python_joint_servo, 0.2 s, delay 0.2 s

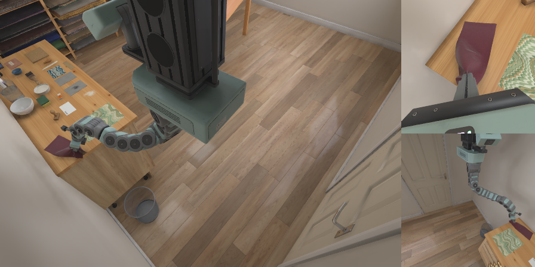R joints 13 10 -30 16 145 26 153, 733 314 952, 42 33 -84, 61 -79 0, 2. Torso joints 555. Base. Camera -357 354 2069, 39 -43 -81, -78 -62 -5
arm.servo_j([0.224, 0.183, -0.518, 0.277, 2.529, 0.447, 2.674])
arm.gripper.move(0.002)
torso.move(0.555)
base.move(0.000, 0.000, 0.000)

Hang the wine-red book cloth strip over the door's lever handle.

arm.servo_j([0.120, 0.209, -0.520, 0.342, 2.510, 0.532, 2.643])
arm.gripper.move(0.000)
